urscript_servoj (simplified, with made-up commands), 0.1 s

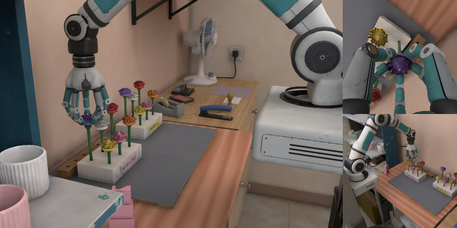R joints -4 37 91 0 51 22, 647 44 196, 0 0 -100, 95 -31 0, 44, tips 0 -26 146, 25 -8 146, 18 25 146, -19 27 146, -30 -10 146. Torso joints 843. Base. Camera 102 824 521, 33 -89 -32, -94 -35 1
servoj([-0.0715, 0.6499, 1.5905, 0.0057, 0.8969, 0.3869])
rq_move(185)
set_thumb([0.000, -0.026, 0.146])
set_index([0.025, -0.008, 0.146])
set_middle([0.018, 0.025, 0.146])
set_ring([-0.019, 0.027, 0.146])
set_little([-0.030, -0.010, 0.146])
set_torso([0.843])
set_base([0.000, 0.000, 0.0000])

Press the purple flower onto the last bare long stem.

servoj([-0.0664, 0.6610, 1.5927, 0.0062, 0.8831, 0.3818])
rq_move(209)
set_thumb([0.000, -0.016, 0.141])
set_index([0.016, -0.005, 0.141])
set_middle([0.009, 0.014, 0.141])
set_ring([-0.010, 0.014, 0.141])
set_little([-0.021, -0.006, 0.142])
